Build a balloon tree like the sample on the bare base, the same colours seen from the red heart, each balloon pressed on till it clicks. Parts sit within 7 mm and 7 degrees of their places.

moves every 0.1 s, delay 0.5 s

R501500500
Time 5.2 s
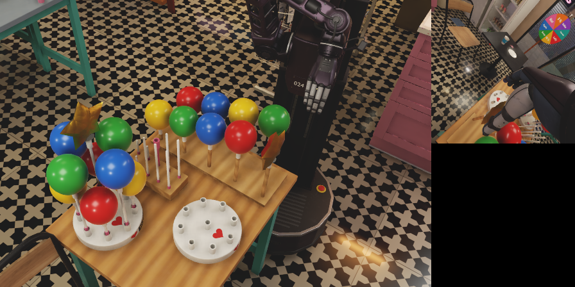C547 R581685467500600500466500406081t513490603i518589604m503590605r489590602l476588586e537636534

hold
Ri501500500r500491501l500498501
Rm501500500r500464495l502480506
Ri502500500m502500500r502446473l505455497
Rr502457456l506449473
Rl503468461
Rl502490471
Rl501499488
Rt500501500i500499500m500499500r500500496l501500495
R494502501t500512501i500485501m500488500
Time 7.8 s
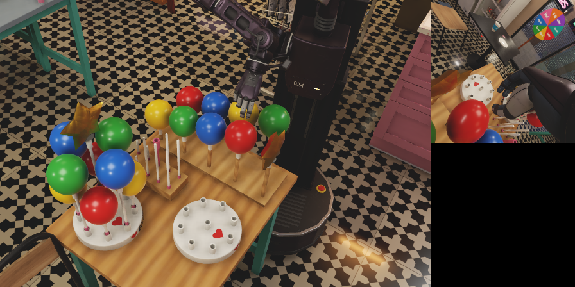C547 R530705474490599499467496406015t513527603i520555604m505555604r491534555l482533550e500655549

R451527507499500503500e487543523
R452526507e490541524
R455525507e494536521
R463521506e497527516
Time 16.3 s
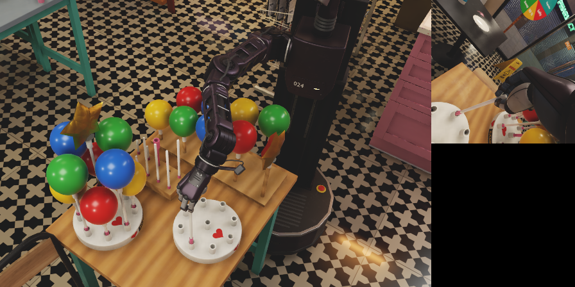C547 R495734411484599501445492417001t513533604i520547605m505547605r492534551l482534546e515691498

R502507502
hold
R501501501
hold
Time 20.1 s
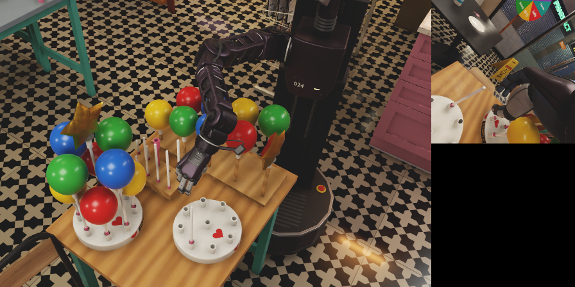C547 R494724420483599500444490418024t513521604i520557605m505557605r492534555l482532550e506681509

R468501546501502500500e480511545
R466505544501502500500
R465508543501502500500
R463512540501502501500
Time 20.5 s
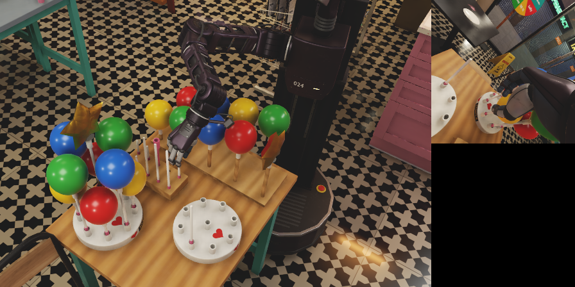C547 R486720443482598501442491419024t513521604i520557605m505557605r492534555l482532550e493678528

R462515537501502501500
R462520533
R462525529501502500500
R464531525
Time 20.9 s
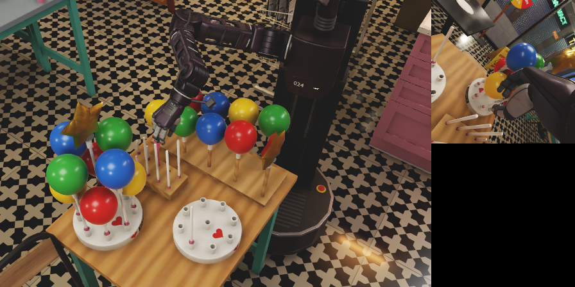C547 R473721463482598502439491421024t513521604i520557605m505557605r492534555l482532550e485683548

R466536522501502501500
R472542517501502501500
R477548513
R485548507500502500500
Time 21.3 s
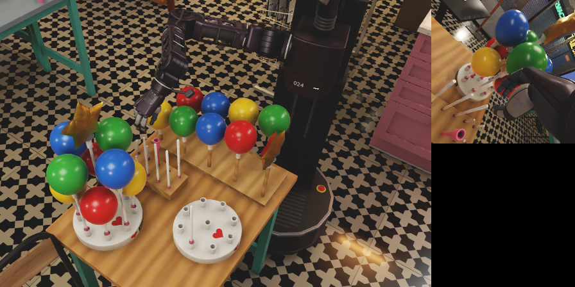C547 R457727479482598503438491422024t513521604i520557605m505557605r492534555l482532550e482692564

R492544504
R498535501500501501500
R501525500
R502513500
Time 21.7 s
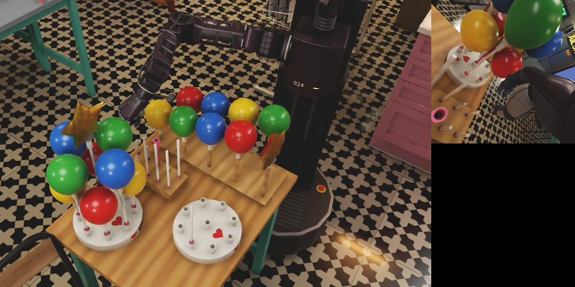C547 R445740488482598505436492424024t513521604i520557605m505557605r492534555l482532550e481700571

hold
R501499500
hold
hold
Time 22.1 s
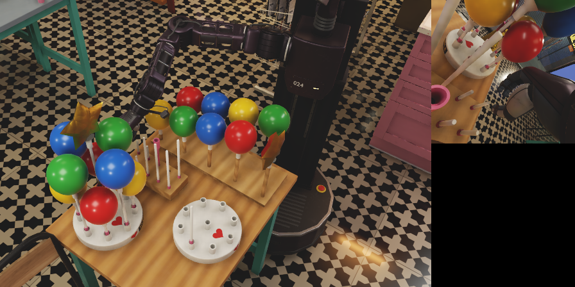C547 R439760491482598506434492425024t513521604i520557605m505557605r492534555l482532550e481703570

hold
R501499499
hold
hold
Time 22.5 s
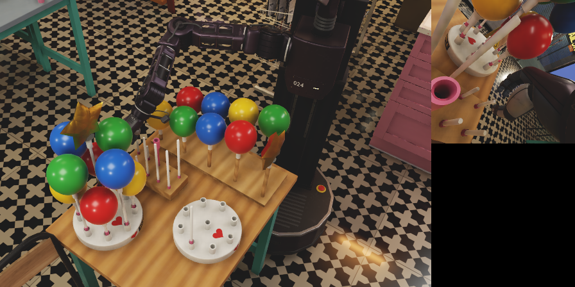C547 R439764491481598506434492425024t513521604i520557605m505557605r492534555l482532550e481704569

hold
R498512500t500503500i500497500m500495500
R496523501
R496525501500500499500t500503501i500497501m500495500
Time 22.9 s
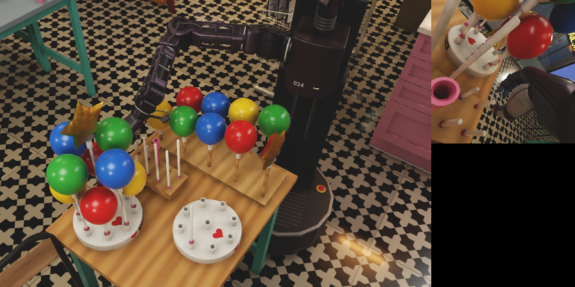C547 R439764491481598506434492425024t513521604i520557605m505557605r492534555l482532550e481704569

R497518501t500503501i499497501m500495500
R499509501t500503500i499496500m500495500
Rt500505500i500494500m500495500
Rt500505500i500494500
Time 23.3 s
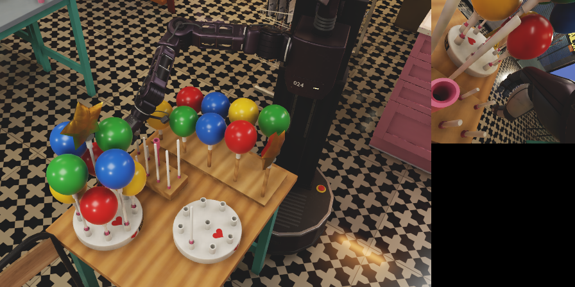C547 R439764491481598506434492425023t513521604i520557605m505557605r492534555l482532550e481704568

Rt500504500
Rt500501499i500498499
R501500500t500504499i500497499m500498499r500500499l500501499
Rt500502499i500498499m500499499r499500500l500501500
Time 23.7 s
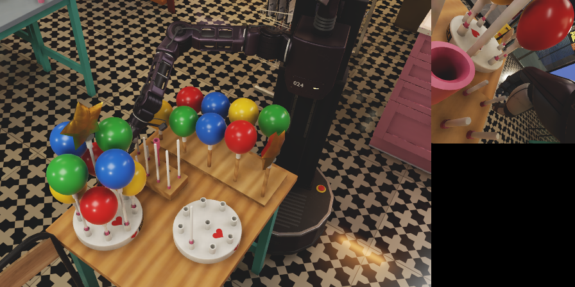C547 R437773491482598506434493425014t513525605i520553606m505551605r492534555l482532550e481705565

Rt500504499i499497499m500498499r500500499l500501499
Rr500500498l500500498
hold
R502498500i500498500r500500498
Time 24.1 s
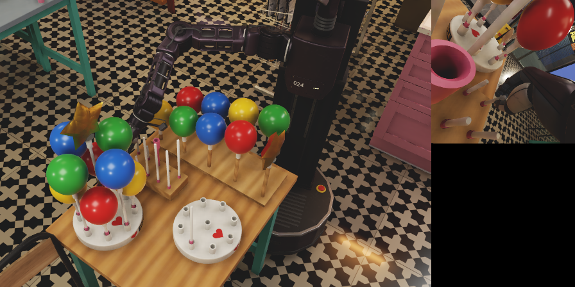C547 R437773492482598506434493425004t513530604i520547606m505547605r492534555l482532550e481705565

R501490500r500501498l501500499e499502505
R501481500
R501473501
R501470500
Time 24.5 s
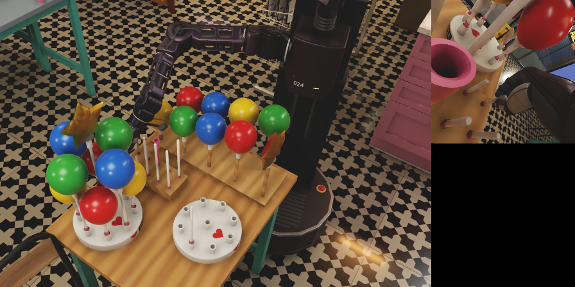C547 R437774492482598506434493425002t513531604i520546605m505546604r492534554l482533548e481705565

R501480500
R501492500
hold
hold
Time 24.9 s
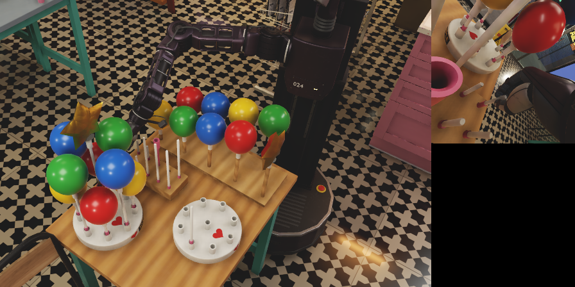C547 R437769492482598506434493425002t513531604i520546605m505546605r492535552l482533547e481706567

R501494500
R501487500
R502477500
R502469499500499500500
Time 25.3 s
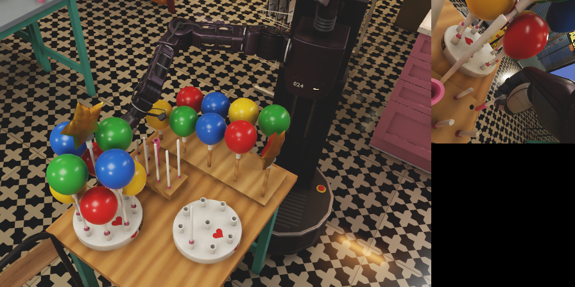C547 R437762492482598506434493425002t513531604i520546605m505545605r492535551l482533547e481705569

R503459498500498500500
R506453497499496500500
R510449494499494500500
R514449491500493499500
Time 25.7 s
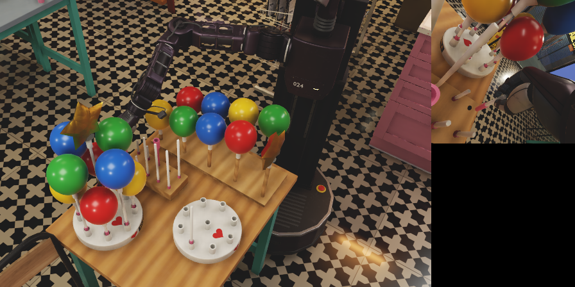C547 R437759492482598506434493425002t513531604i520546605m505545605r492535551l482533547e481704570

R518450486500492499500
R522453483499492499500
R527457478499492499500e502481485
R530463474499492499500
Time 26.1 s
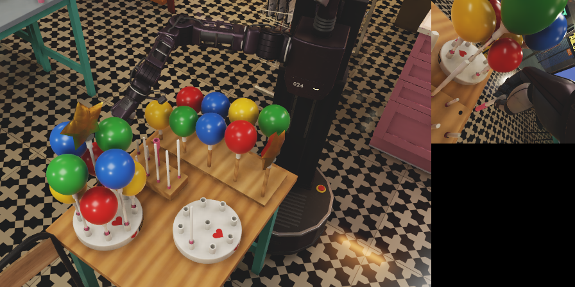C547 R438744491482598504436492423002t513531604i520546605m505545605r492535551l482533547e481702571

R533471470499492499500
R535480467499492499500
R536491463499492499500
R536501461500492499500t502503499m500500501l500501499
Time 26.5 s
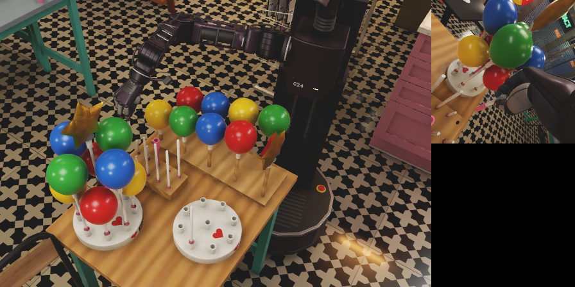C547 R446721484483599501446492416002t513531604i520546605m505545605r492535551l482533547e481697567

R535511460499492499500
R532519462499493499500e506498472
R529526464499495499500t501503500i499497499m500499499e507500472
R527531466499496499500
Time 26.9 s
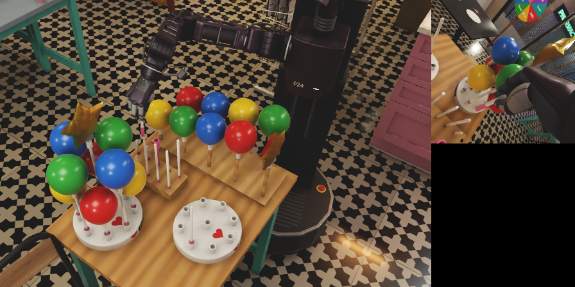C547 R459711471485599498456491411002t513531604i520546605m505545605r492535551l482533547e482690558

R525536467
R522538468
R520540470t500503499
R519542472t500502499l500499501
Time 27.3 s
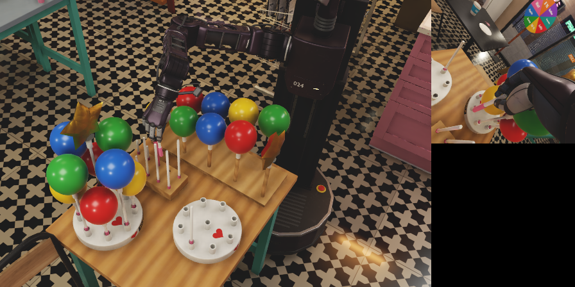C547 R472716454487599496466492406002t514532604i520546606m505546606r492535551l482534546e484687545

R516541475i500498499e512515473
R513539478t500501499r500500501
R511535482t501503499
R508530487t501504499i499498499
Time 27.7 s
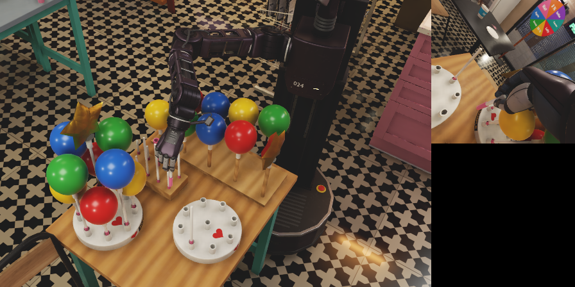C547 R480729441488599495468491406002t513531604i520546605m505545605r492535551l482534546e488690533

R505520492r500500499
R503512496l500500499
R502505499i499497499
hold
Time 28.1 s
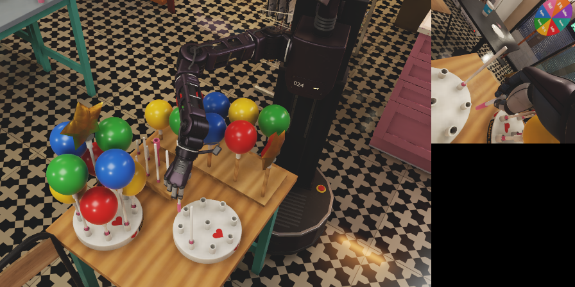C547 R486747430488599495468491406002t513531604i520545605m505545605r492535551l482533547e492697521

hold
hold
hold
hold
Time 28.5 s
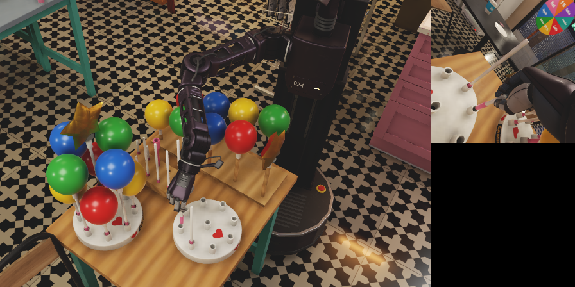C547 R487757425488599495468491406001t513532604i520546605m505546605r492535551l482533546e495702516

R501499502
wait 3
R500502499
R499505498
R498507498
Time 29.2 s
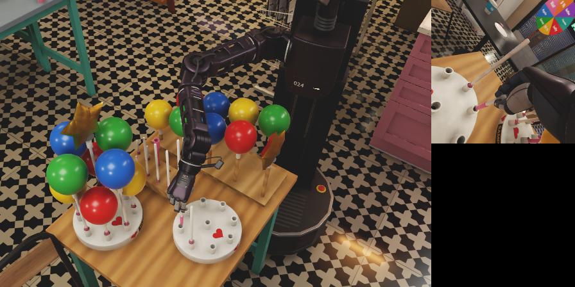C547 R488757425487599495468491406001t513532604i520546605m505546605r492535551l482533546e495702516

R498508498
R499512499
R499514499
R500510500
hold
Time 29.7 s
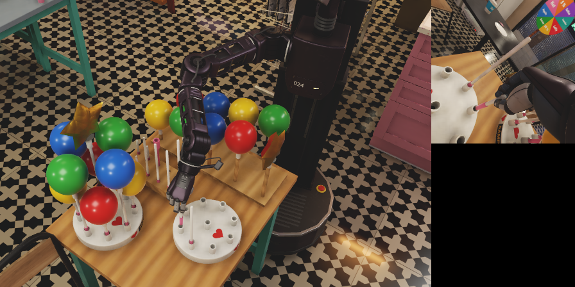C547 R487758425487599495468491406001t513532604i520546605m505546605r492535551l482533546e495703516

hold
hold
hold
R502503502499500501500
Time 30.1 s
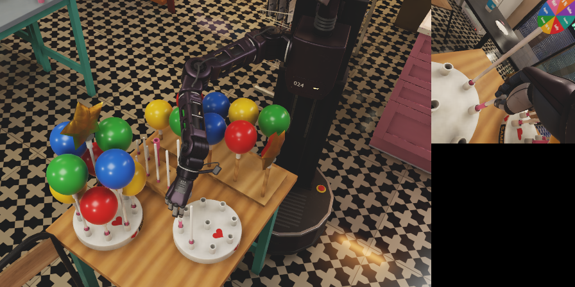C547 R486763424488599495468491406001t513532604i520546605m505546605r492535551l482533546e496706514

R502507503498500502500t500503499i500497499
R502508503498500502500e498502503
R502507502498500501500e499501502
hold
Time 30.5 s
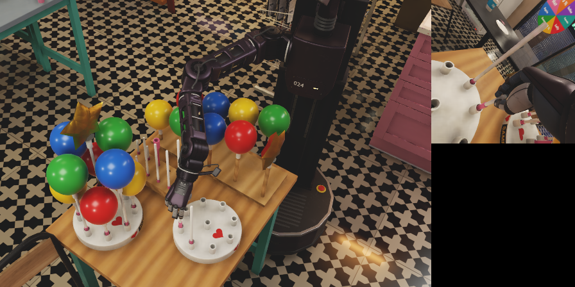C547 R486764424487599495468491406001t513532604i520546605m505546605r492535551l482533546e496707514

hold
hold
hold
Rt500502500i500499500
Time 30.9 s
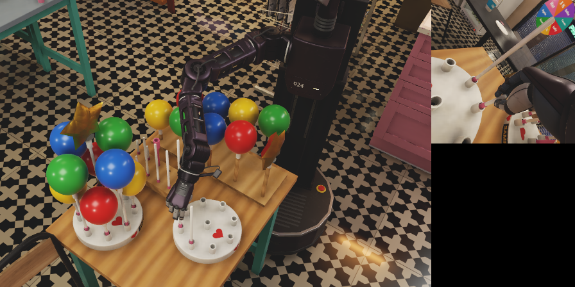C547 R486767425486599493468489406001t513532604i520546605m505546605r492535551l482533546e496707515

Rt500499500i500499500
Rt500498500i500502500m500502500
Rt500496500i500504500m500505500
Rt500494500i500508500m500508500r500500501l500500501
Rt500496500r500500502
Rt500497500r500499503l500500501
Rl500500501
Rr500500502l500500501
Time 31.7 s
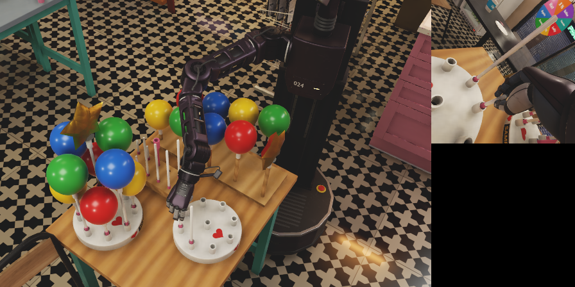C547 R486768425485599492468488406003t512530604i520546605m505546605r492535551l482533546e496708515

Rl500500501
Rr500500501l501500502
Rr500500501
hold
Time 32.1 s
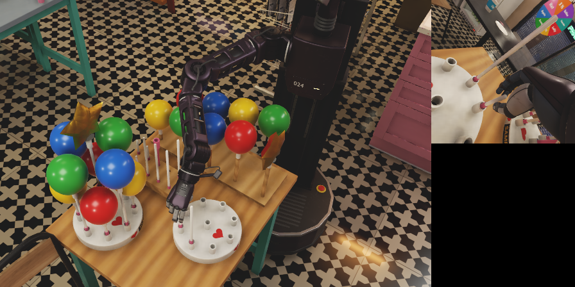C547 R486768425485599492468488406015t512526604i520553605m506554605r492534553l482533547e496708515

hold
hold
R501489501t500496500i499504500m500504500
R501478501
R501467501
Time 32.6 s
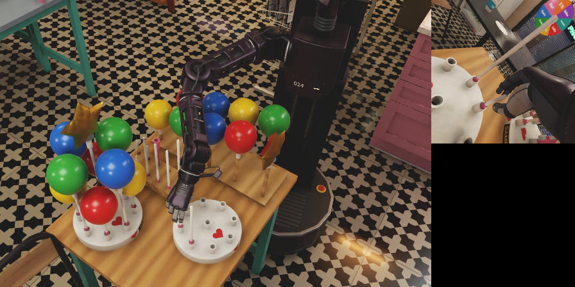C547 R486768425485599492468488406016t512525604i520554605m506554605r492534555l482533549e496708515

R501463504i500501500
R499459514
R496458525e485477525
R492460535501500501500e483477532
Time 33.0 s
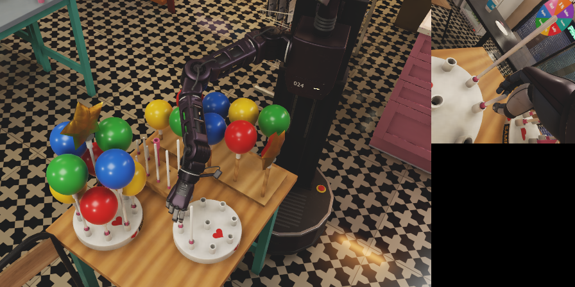C547 R486766425485599492468488406018t512524604i520554605m506555605r492534555l482533550e495707515

R488464541
R484468544502501501500
R481472546502501501500
R477477546503500501500
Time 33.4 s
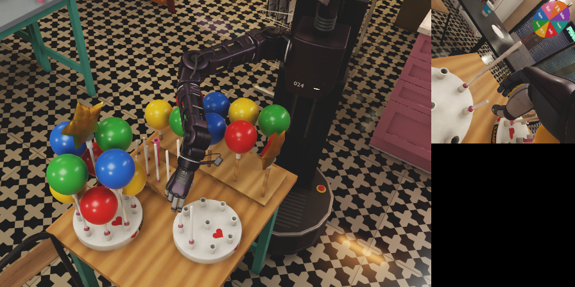C547 R486752427485599492468487406024t512521604i520557605m506558605r492534555l482533550e493700519

R474481548503500501500
R470486547503500501500
R468492545502500502500
R467500540502500501500
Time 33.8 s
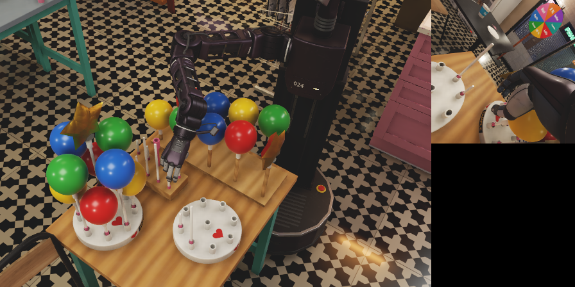C547 R482737443484598493468488406024t512521604i520557605m506558605r492534555l482533550e486693535

R468506534502501501500
R477512523
R486515513
R495511505
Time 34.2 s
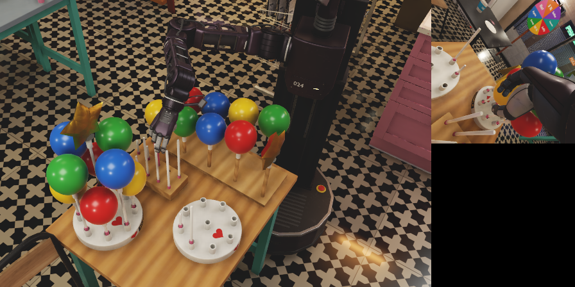C547 R473729460483598496468490406024t512521604i520557605m506558605r492534555l482533550e482694554

hold
hold
hold
hold
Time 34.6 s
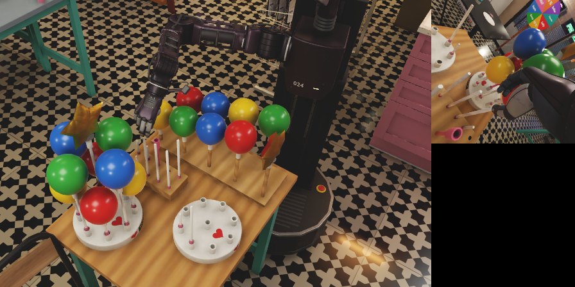C547 R459731477481598498468492406024t512521604i520557605m506558605r492534555l482533550e481698566

hold
R501500499
hold
R501500499
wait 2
R499512500t500504500i500495500m500496500
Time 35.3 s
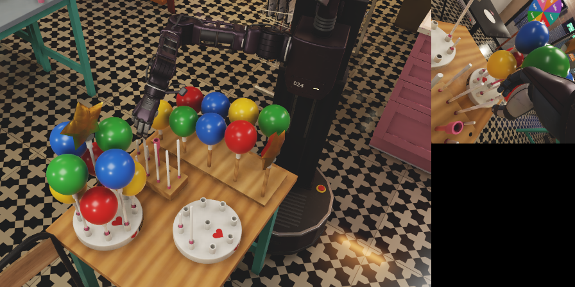C547 R458734479481598499467492406024t512521604i520557605m506558605r492534555l482533550e481699568

R497523500500499500500
R496524501t500504500i500495500m500496500e500503501
R497518501t500503500i500495500m500496500e500500501
R499509500t500503500i500495500m500496500
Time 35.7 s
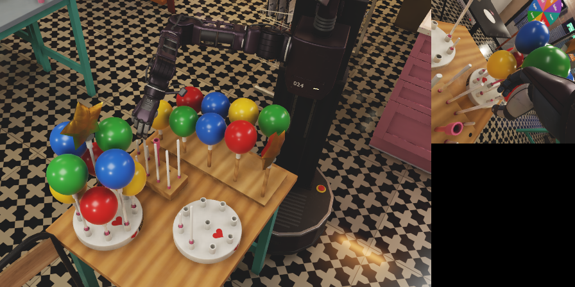C547 R458734478481598498467492406024t512521604i520557605m506558605r492534555l482533550e481699567

Rt500503500i500495500m500496500
Rt500503500m500496500
Rt500503500m500496500
Rt500504500
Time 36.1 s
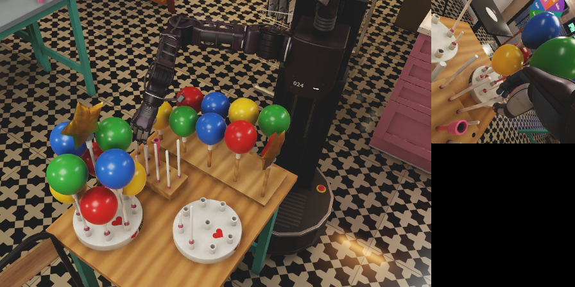C547 R456742478481598498468492405015t513525604i520552605m506554605r492534555l482533550e481701568

Rt500501500i500498500m500499500
Rt500503499i500498499m500499499r500500498l500500499
Rt500503499i500496499m500498499l500500498
Rr500500497
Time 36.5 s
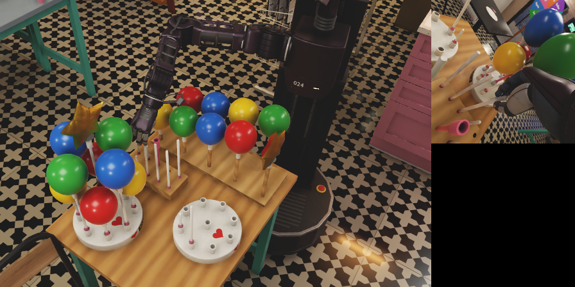C547 R456744478481598498468492405007t513528604i520547606m506549605r492534555l482533550e481700568

Rl500500498
R501498500r500500498
R501490500t501503499r500501498
R501481500
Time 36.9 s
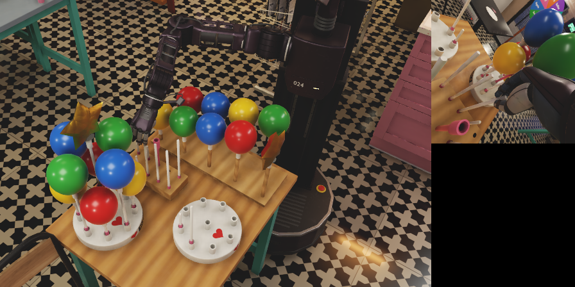C547 R456744478481598498468492405003t513531604i520545605m506547605r492534555l482533549e481700568

R502473500
R502471500
R501479500
R501492500
hold
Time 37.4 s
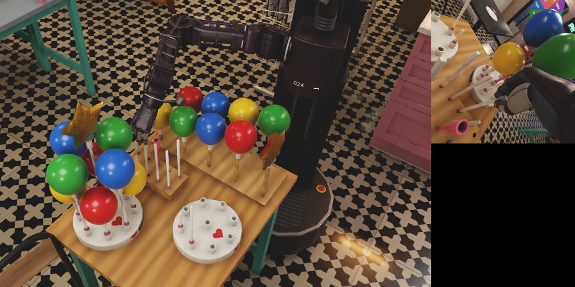C547 R456742479481598498468492405002t513531604i520544605m506546605r492534552l482533547e481700568

hold
R501494500
R502488500
R502481498
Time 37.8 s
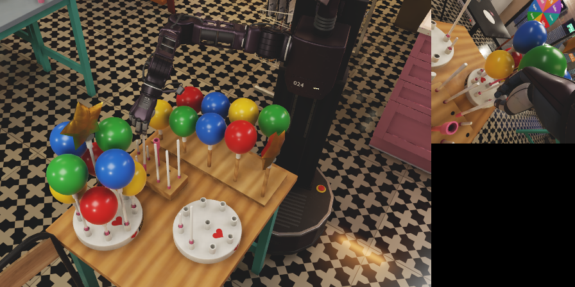C547 R456733479481598498468492406001t513531604i520544605m506546605r492535551l482533547e481698567

R503478495
R505474490
R508472485500500500500
R512471478500500499500
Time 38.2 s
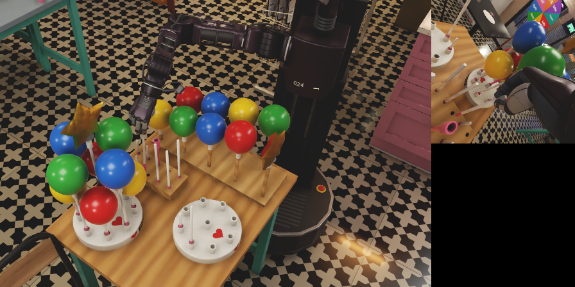C547 R456732479481598498468492405001t513531604i520544605m506546605r492535551l482533547e481698567

R517473473499500499500e505482473
R522480468e507481471
R527489465e509483469
R532499463499500499500
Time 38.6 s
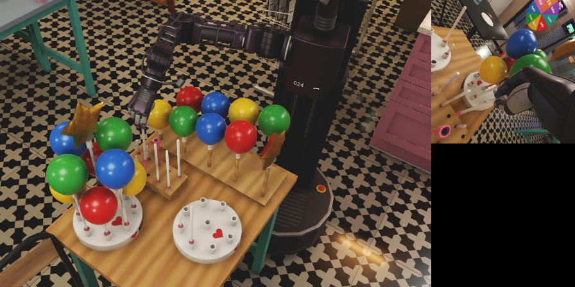C547 R457723476481598498468492405001t513531604i520544605m506546605r492535551l482533547e481695564

R535508465
R537515469
R537519474
R534521479499500499500
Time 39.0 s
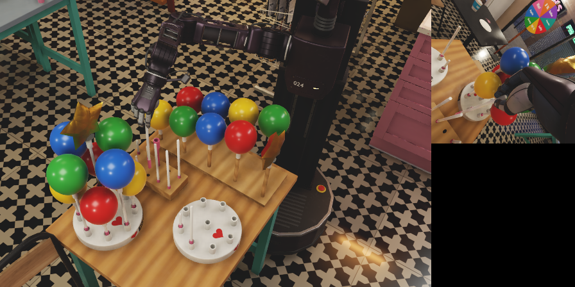C547 R461713467482598497468492406001t513531604i520544605m506546605r492535551l482533547e483688553

R530521484
R524518489
R519514493e504500491
R514511496
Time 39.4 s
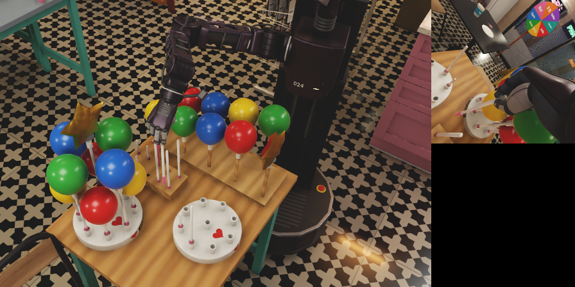C547 R475715450483599497468492406001t513531604i520544605m506546605r492535551l482533547e486685540

R509507498
R505504500500499499500
hold
R501500501500500500500
